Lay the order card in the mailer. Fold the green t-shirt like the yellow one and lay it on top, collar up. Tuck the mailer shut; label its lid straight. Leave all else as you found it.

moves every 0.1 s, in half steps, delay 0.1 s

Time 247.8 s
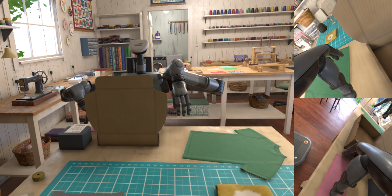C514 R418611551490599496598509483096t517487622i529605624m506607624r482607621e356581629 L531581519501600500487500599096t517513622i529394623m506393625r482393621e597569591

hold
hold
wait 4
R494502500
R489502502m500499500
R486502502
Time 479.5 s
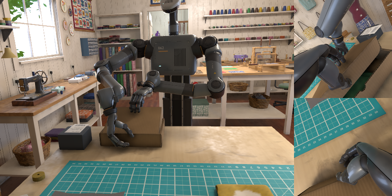C514 R470604488576564502446566448025t517526623i525568625m506568625r486568621e429535588 L479586538483594470545534582049t517486624i527420625m506420625r484420621e586564556

hold
Lt500491499
hold
hold
L500506494496498501500t499491499
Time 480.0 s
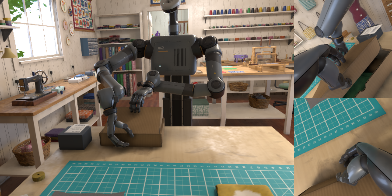C514 R470604488576564502446566448026t517525623i525568625m506568625r486568621e429535588 L479586538483594470545534582049t517486623i527420625m506420625r484420621e586564556

Rt494487501 L502508496494498502500
L502510499494500502500
L502510499494500502500
L502512499494500502500t498493500
Rt494490501 L502514499494500502500
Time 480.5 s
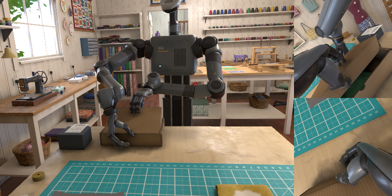C514 R470604488576564502446566448028t516523624i525568625m506568625r486568621e429535588 L479587539482593467544538581048t518485623i527420625m506420625r484420621e587565557

L502516499494500502500e506498498
Rt495491500 L503514497494500502500
Rt495492500 L503512497494500502500t498494499
L502512499
Rt495492500 L502510499496500501500
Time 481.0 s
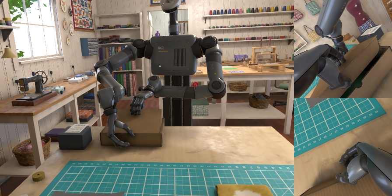C514 R470604488576564503446566448028t516523624i525568625m506568625r486568621e429535588 L480590540480591463543542580048t517485624i527420625m506420625r484420621e588565557

Rt495493500 L500508497t498495500
L502506496t498495500
Rt496493500
Lt498495500
Rt496494500
Lt498498500i500498500m500498500r500497500
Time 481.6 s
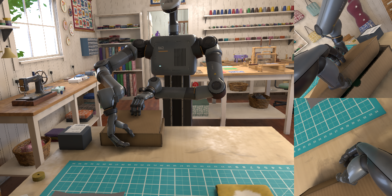C514 R470604489577564503446566448027t516524624i525568625m506568625r486568621e429535588 L480591540479590462543543579049t517486624i527420625m506420625r484420621e588566558

Rt497494500 L503502497503500497500t498505500i501492500m500492500r499492500
L504502499508500493500t497511500i501485500m500487500r499487500
L504502499509500492500t498512500
Rt498495500 L503500500509500495500t499509499i501495500
L504500502509500495500
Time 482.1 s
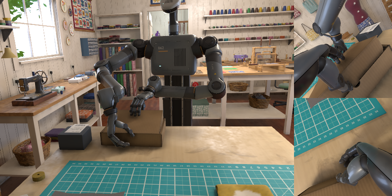C514 R470604489577564503446566448029t515523624i525568625m506568625r486568621e429535588 L480592540482592466545538581074t515498624i528407625m506409625r483408621e588566558

Rt499498500 L503500503509500495500
L503498503509500495500t501500500i500501500
Rt500501500 L503498503509500495500t502498501
Rt501502500 L503500503507500496500
Rt502504500 L503502503
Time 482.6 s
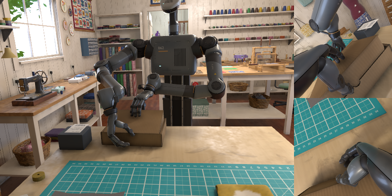C514 R470604489577564503446566448031t514520624i525568625m506568625r486568621e429535588 L481592541487596474546529584078t516501623i528407625m506407625r483407621e587566558

Rt502504500 L503508503500500500500
L503512503i500502500m500501500
Rt501502500 L501514502e503498497
L501514502500500500500i500503500m500502500
L500514500
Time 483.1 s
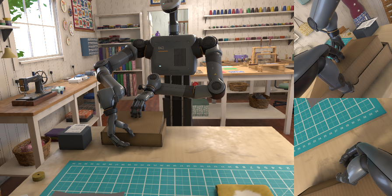C514 R470604489576564503446566448027t516524624i525568625m506568625r486568621e429535588 L482593541487596475546528584078t517500624i528406624m506406625r483407621e588566558

L500514500500500500500m500502500
L501514502498500501500
L501514502
L500514500
L500512500
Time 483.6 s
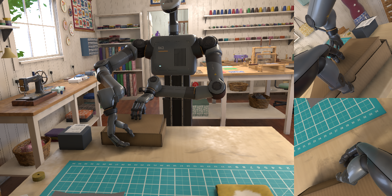C514 R470604489576564503446566448026t517525624i525568625m506568625r486568621e429535588 L482596542486595474546530584076t517500624i528407624m506406624r483407621e589567559

L501510502500500500500i500501501m500502501
L501512502
L500512500
L500510500
L500508500500500500500i500500499m500502500
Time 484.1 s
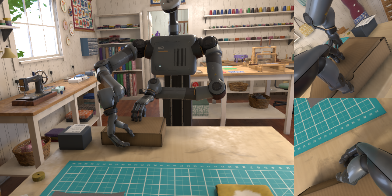C514 R470604489576564503446566448026t517525624i525568625m506568625r486568621e429535588 L482599542486595473546530583076t517500624i528408625m506407625r483407621e589567559

L500508500i500499500
L500508500i500499500
L500508500i500499500
hold
hold
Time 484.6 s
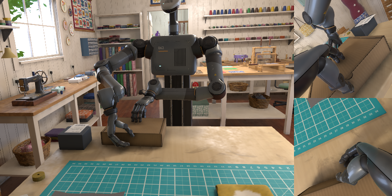C514 R470604489576564503446566448026t517525624i525568625m506568625r486568621e429535588 L482600542485595473546531583076t517500624i528407625m506406625r483407621e589567560

R496490493 L501494502
R491476487 L501484502m500503500
R486464483498500501500 L503472500m500501500
R480456483497498503500 L503464500m500499500e499490487
R474452488495498507500 L506462500502502499500m500498500
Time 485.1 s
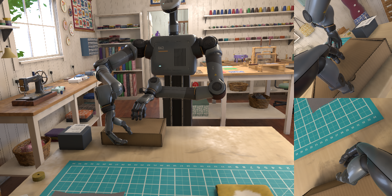C514 R468599486576565503446566447026t517525624i525568625m506568625r486568621e429534587 L482596542486595473546530583075t517500624i528407625m506409625r483407621e589567559

R468454494492498509500 L507464499500504497500
R464456502489498509500 L509466498500506497500
R463458506488496511500 L509466495500506497500
R463460509488496513500 L515470492503506497500
R462460512486496515500 L521470487503506497500
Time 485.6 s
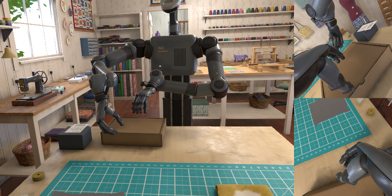C514 R458587486570572499442555440026t517525624i525568625m506568625r486568621e424528591 L484587541486596475550529581076t517500624i528407625m506407625r483407621e590564556

R462462515485496513500 L525470483503508495500
R464462516485496513500 L527470479503510495500
R466464516485498513500 L527474479503510495500e532478482
R469468514486498512500 L527476482502508496500e531478484
R476476513491496511500 L522480486500506497500
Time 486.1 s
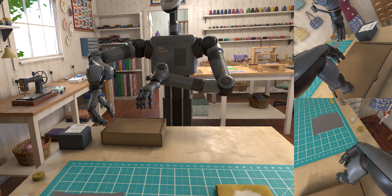C514 R448577489560579490438539432026t517525624i525568625m506568625r486568621e417523600 L491579537488597479558524578076t517500624i528407625m506407625r483407621e597560552

R484484509494498508500 L515488490502506499500
R493492504 L508494493
R496498501 L503498497502500499500
hold
hold
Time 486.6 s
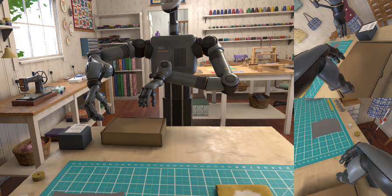C514 R445574490557581487437533430026t517525624i525568625m506568625r486568621e415520604 L494577535489597480561522576076t517500624i528407625m506407625r483407621e602558551

hold
Rt500496501i500505501m500497498r500499499
Rt500485502i502517502m500484486r501489493
Rt500472500i503529500m500479470r502477477
Rt500468497i503530497m500481460r501474458
Rt500476496m500492467r500485455
